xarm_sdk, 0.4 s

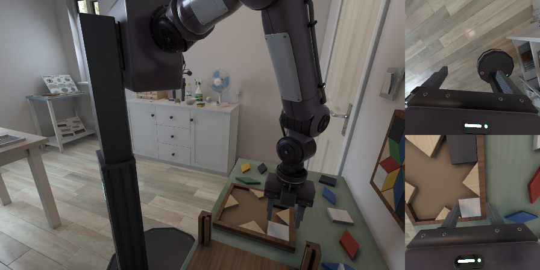R 210 -507 53, 2 1 -100, 56 -83 0, 58. L 339 365 244, 0 0 -100, 0 -100 0, 110. Base. Camera -201 -740 442, 51 79 -34, 84 -54 1
right.set_servo_cartesian([210.2, -506.9, 52.6, 179.9, -1.3, 33.8])
right.set_gripper_position(450)
left.set_servo_cartesian([338.6, 365.0, 244.4, 180.0, 0.1, 0.0])
left.set_gripper_position(850)
base.move(0.0, 0.0, 0.0)

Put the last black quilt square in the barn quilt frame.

right.set_servo_cartesian([300.0, -493.4, 56.5, 179.9, -5.1, 29.5])
right.set_gripper_position(519)
left.set_servo_cartesian([339.3, 365.0, 244.2, 180.0, 0.0, 0.0])
